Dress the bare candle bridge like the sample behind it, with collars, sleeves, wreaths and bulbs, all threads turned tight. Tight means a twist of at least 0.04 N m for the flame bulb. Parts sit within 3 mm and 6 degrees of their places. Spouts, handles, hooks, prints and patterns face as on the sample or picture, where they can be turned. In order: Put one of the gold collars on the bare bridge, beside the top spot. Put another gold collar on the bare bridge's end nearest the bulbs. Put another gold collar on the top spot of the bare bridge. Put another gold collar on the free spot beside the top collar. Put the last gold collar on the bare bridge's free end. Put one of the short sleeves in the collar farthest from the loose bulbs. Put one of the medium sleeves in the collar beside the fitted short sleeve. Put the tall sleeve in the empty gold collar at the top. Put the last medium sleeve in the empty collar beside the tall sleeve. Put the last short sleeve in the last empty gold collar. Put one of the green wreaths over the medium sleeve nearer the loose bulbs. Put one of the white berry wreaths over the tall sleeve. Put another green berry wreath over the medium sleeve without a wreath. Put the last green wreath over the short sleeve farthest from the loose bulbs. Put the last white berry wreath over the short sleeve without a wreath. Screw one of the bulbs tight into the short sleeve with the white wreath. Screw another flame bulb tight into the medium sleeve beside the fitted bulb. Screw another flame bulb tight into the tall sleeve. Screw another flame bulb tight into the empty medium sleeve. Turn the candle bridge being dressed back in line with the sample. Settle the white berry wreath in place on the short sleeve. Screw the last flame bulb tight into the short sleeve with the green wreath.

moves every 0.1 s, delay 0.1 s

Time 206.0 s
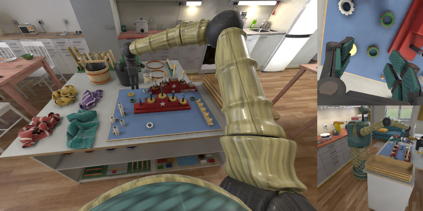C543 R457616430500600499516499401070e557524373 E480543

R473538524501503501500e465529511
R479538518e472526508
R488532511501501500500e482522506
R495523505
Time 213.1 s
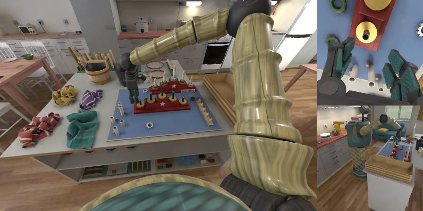C543 R462617393500600500511500401066e570512366 E480543

R457494468e461491498
R456499467e459493498
R457505468e458497499
R459512471e459501500
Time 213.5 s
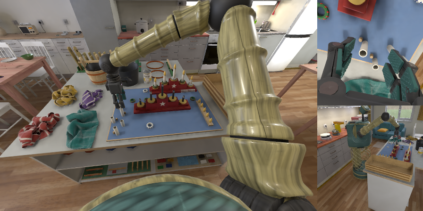C543 R443615379500600500511500401066e553508364 E480543

R467523476e463507502
R476531482e469511504
R487529490e480512505
R495522495e489510504
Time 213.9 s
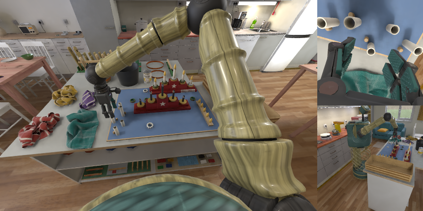C543 R430625370501600500511500401066e537510365 E480543

R499512498
hold
hold
hold
R500506500
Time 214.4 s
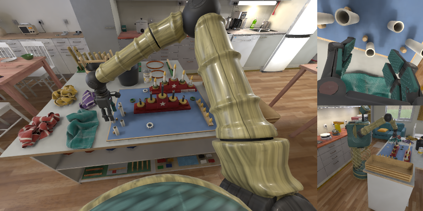C543 R429629369500600500511500401066e534513366 E480543

R500512500
R500517500
R500518500
R500516499
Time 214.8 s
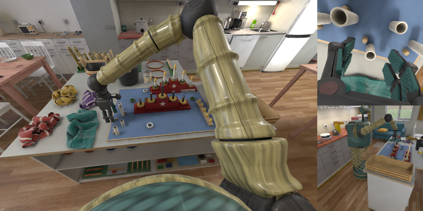C543 R430634370500600500511500401066e532514367 E480543

R500512500e497507504
R500506500e500505503
hold
hold
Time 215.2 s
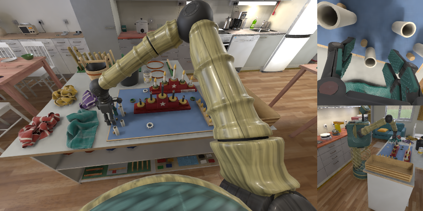C543 R430639369500600500511500401066e531517368 E480543

hold
hold
R500500500500500500460
R500500500500500500460
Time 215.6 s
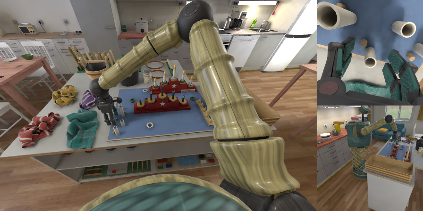C543 R430639369500600500511500401066e531517368 E480543

R500500500500500500460
R500500500500500500463
hold
R500500500500500500495
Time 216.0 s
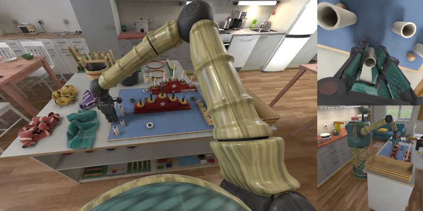C543 R430639369500600500511500401018e531517368 E480543

R500498500
R500491500
R500482499
R501469500e510487494
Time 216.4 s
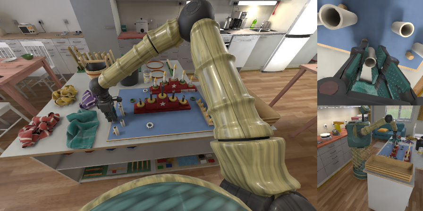C543 R430637369500600500511500401018e531516367 E480543

R503458502e516483493
R511453508e525482493
R520455515e532484493
R530464522e538490495
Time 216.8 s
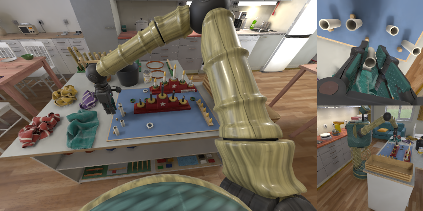C543 R433619372500600500511500401018e539510365 E480543

R537472527e542494497
R541480530e543498499
R542487531e541502499
R543493532e540505499
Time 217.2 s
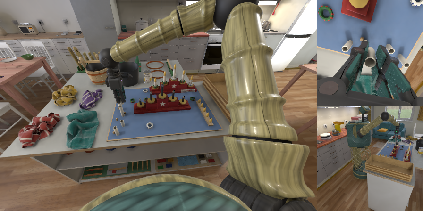C543 R449608383499600500511500401018e556506363 E480543

R543497532e538507499
R539503529e533509501
R534510525e526511502
R522516516e515509503
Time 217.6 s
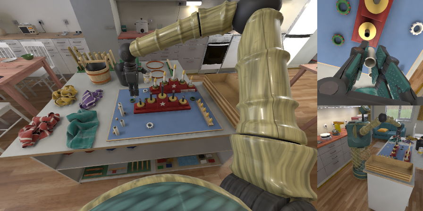C543 R466608396499600499511500401018e573510363 E480543

R510515507e505507503
R502509502e500503502
R500503500e499501501
hold
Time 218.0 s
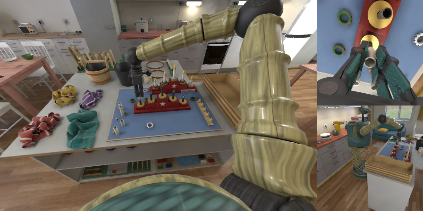C543 R471613400500600500511500401018e578513364 E480543

hold
R499504499
R499508499
R500512500
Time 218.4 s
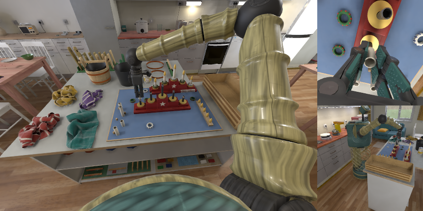C543 R471615400500600500511500401018e577513365 E480543

R500513500
R500519500e497509505
R500524500e496511507
R500523500e496509506
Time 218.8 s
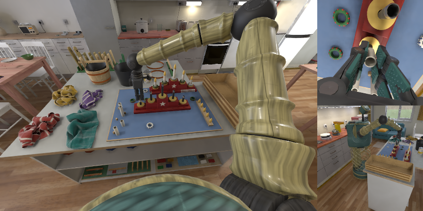C543 R471621400500600500511500401018e576515366 E480543

R501516500e496506504
R500508500e498503502
Re500501501
hold
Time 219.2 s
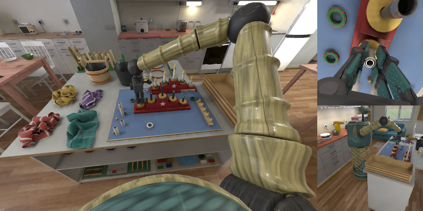C543 R471627400500600500511500401018e575518368 E480543

hold
R500499500500500500518
hold
hold
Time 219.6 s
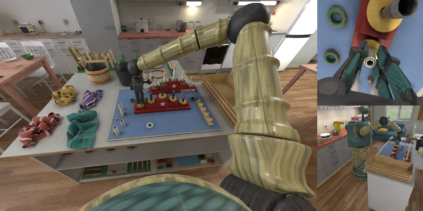C543 R471627400500600500511500401030e575519368 E480543

R500500499
R500499499
R500491500
R498482500
R490475499501498500500
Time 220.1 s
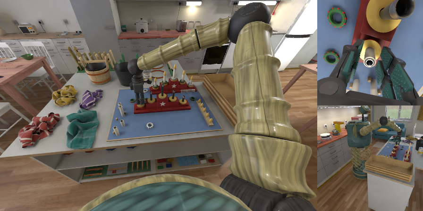C543 R471626400500600500511500401036e575518368 E480543

R480475498500496500500e487492498
R467482497500493499500e475497503
R456491497500491500500e463502506
R451500496500490500500e457505508
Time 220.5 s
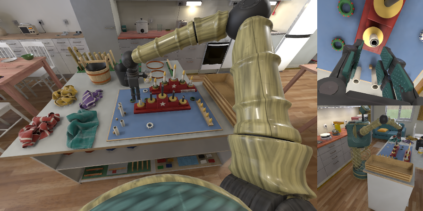C543 R463616399500600500517500401036e570515367 E480543

R451505496500490500500e456508508
R454511496500490500500e458511508
R461517497500491500500e463514507
R474519498e476513506
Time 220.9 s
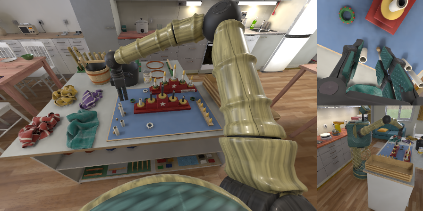C543 R443618398501600500531499405036e551518370 E480543

R488517499501498501500
R497510499
hold
hold
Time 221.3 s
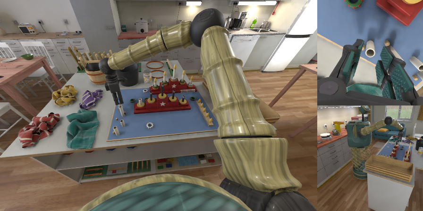C543 R435625397500600500536500407036e543522372 E480543

hold
R500506500
R500514500
R500521500
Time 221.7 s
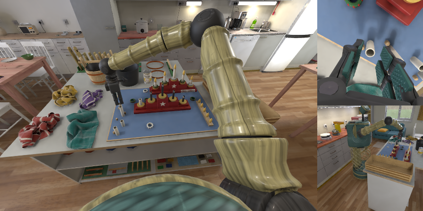C543 R435626397500600500536500407036e543522372 E480543

R500522500
R500518500e498510504
R500512500
R500507500
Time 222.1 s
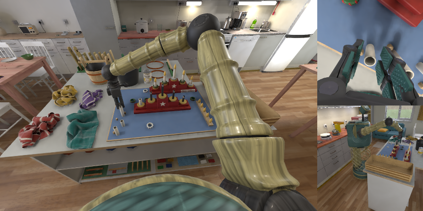C543 R435634397500600500536500407036e541526374 E480543

hold
hold
hold
R500499500500500500479
hold
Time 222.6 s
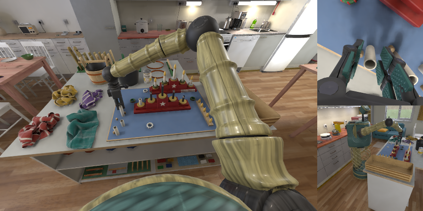C543 R435636397500600500536500407036e541527374 E480543

hold
hold
R500495500
R500487499500500500495
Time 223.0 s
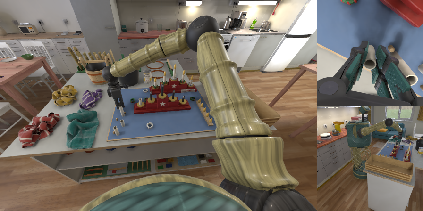C543 R435636397500600500536500407018e541527374 E480543

R504475500
R513463501e520484494
R524457502e531482492
R534459502e538481490
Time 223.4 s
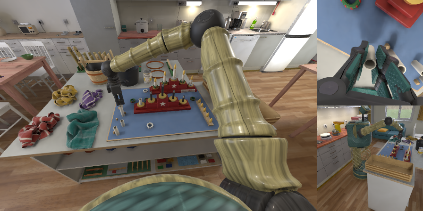C543 R438626397500600501536500407018e546522372 E480543

R540461503e543482489
R543464503e545485488
R546466504e546487487
R547468504e547490486
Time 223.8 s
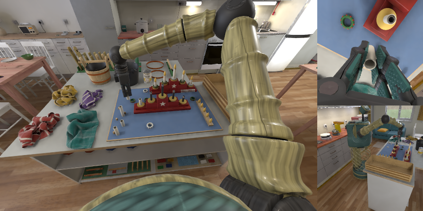C543 R454609399499600501536501407018e564514367 E480543

R549470504e547492485
R550473504e548495484
R548479504e544499485
R543489504e538503488
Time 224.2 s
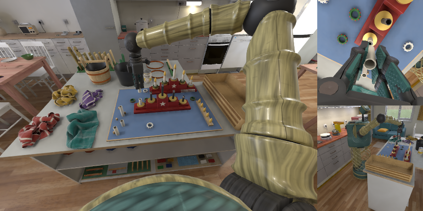C543 R475596400499600500536501407018e585511361 E480543

R532501503
R519510502
R508512500
hold
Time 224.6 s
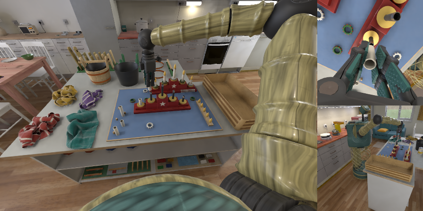C543 R489595402500600500536500407018e597513357 E480543

hold
hold
R499504500
R499508500
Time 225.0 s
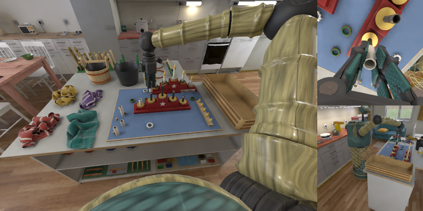C543 R490597402500600500536500407018e598513357 E480543

R500510500
R500511500
R500517500e500508505
R499524500e499511507
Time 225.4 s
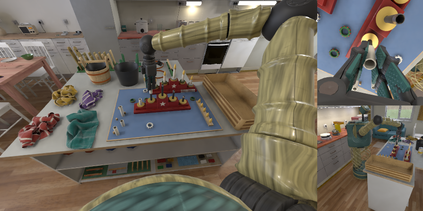C543 R490601402500600500536500407018e597514358 E480543

R500527500e498511507
R500526500e497509506
R500520499e498507505
R500515499
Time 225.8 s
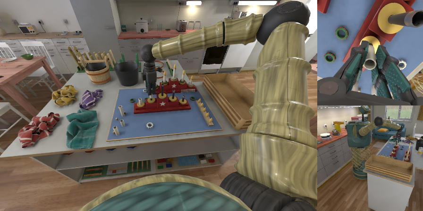C543 R490612402500600500536500407018e596518361 E480543

R500507500
hold
hold
R499500500500500500518
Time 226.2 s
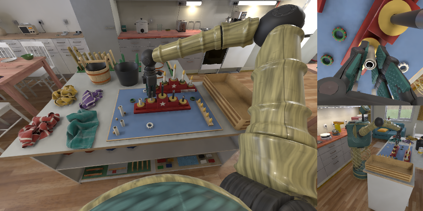C543 R490616402500600500536500407018e596519362 E480543

hold
hold
hold
R500495499
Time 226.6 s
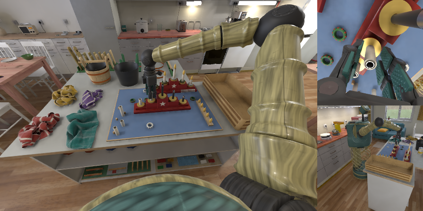C543 R489616402500600500536500407036e596520362 E480543

R500487499
R497478499
R491472497500501500500e496489495
R481474492500503500500e487488498
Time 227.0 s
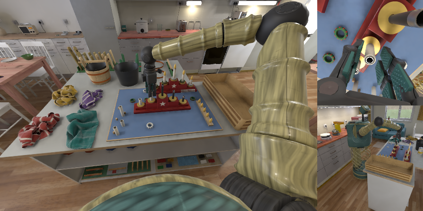C543 R489611401500600500536500407036e596517361 E480543

R471483488500504499500e476487502
R461492486500506500500e466487505
R455501484500507500500e460489506
R454506483500507500500e457493507
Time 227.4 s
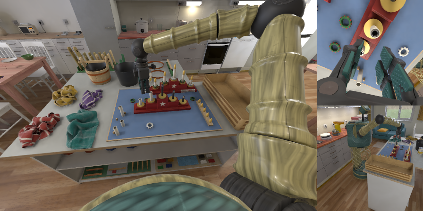C543 R478603397500600500530500405036e587512361 E480543

R454509482500507500500e456495507
R454513482500507501500e456496506
R455516483500507501500e456499506
R459519485500506500500e458502506
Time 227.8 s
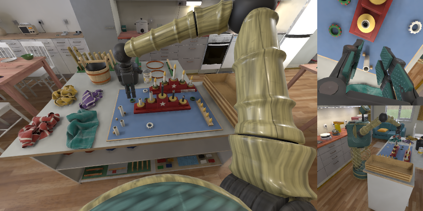C543 R458607390500600500520500402036e568509364 E480543

R465523486500505500500e462505506
R473524490500504501500
R485521495500503501500
R495514498
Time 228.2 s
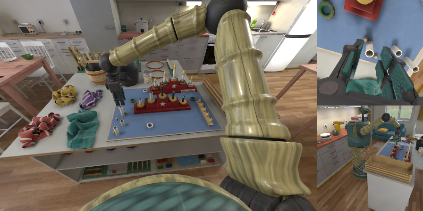C543 R443616384501600500512500401036e551511366 E480543

hold
R500500499
hold
R500500500
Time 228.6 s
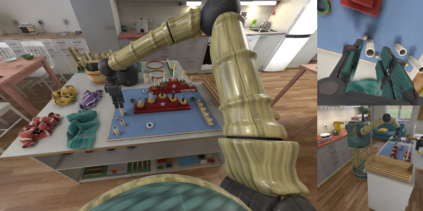C543 R441620384500600500511500401036e549512367 E480543

R500504500
R500510500
R500517500
R500522500e496511506
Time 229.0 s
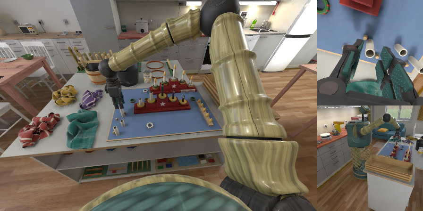C543 R441622384500600500511500401036e548513367 E480543

R500521500e497512506
R500516500
R500509499
hold
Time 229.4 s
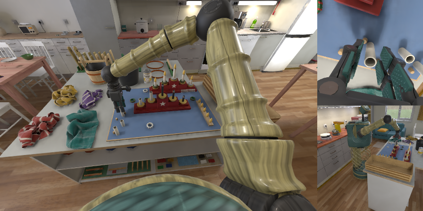C543 R441630384500600500511500401036e546516369 E480543

hold
hold
R500500500500500500479
hold
hold
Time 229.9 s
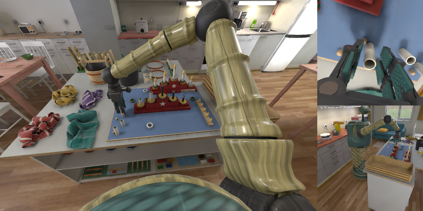C543 R441631384500600500511500401035e546517369 E480543

hold
R500496500
R499488500
R502476501500500500496
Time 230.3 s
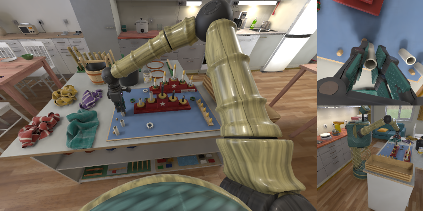C543 R441631384500600500511500401017e546516369 E480543

R507464502e516486493
R515457504e526485491
R525457507e533485490
R533460510e539486489
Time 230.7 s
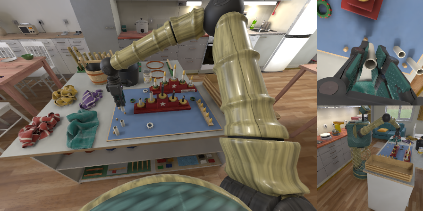C543 R444617385500600500511500401017e553511366 E480543

R538463511e542488488
R541467512e543492488
R543469513e544494487
R544470513e543496487
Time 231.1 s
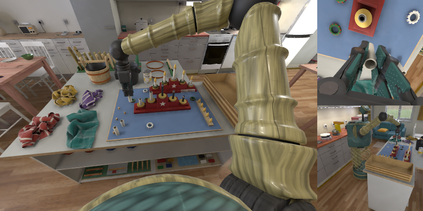C543 R460601389499600500511500401017e571506361 E480543

R544471513e542497486
R545472513e541499486
R545473513e540501485
R545474514e538502485
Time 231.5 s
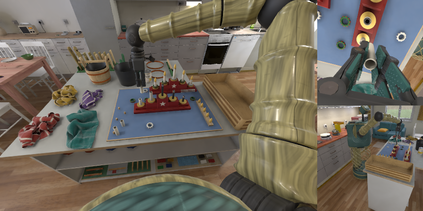C543 R479588395499600500511500401017e590505355 E480543

R546474514e537503484
R545479514e535505485
R542487513e531508488
R532497510e523509492
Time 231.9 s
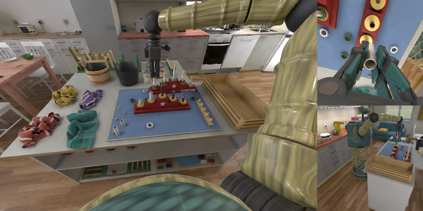C543 R499578401499600500511500401017e606507349 E480543

R519507506e513508497
R508510503
hold
hold
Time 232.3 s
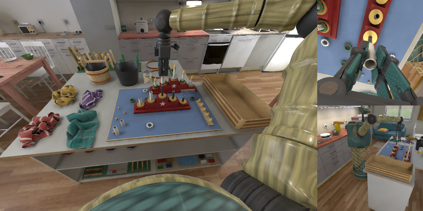C543 R508579404500600500511500401017e613510347 E480543

hold
hold
hold
R498500499
hold
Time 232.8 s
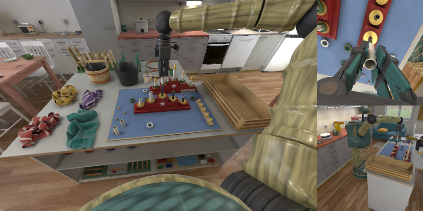C543 R508579404500600500511500401017e613510347 E480543

hold
hold
R500504500
R500509500
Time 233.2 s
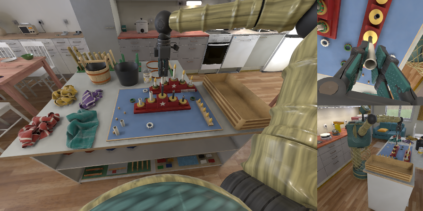C543 R508579404500600500511500401017e613510347 E480543

R500513500
R500516500
R500523500
R500530499e501511507
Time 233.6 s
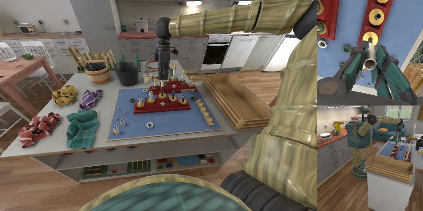C543 R508586404500600500511500401017e613511348 E480543

R499533500e501513509
R499532500e500511508
R500525500e500508506
R500517499e501506504
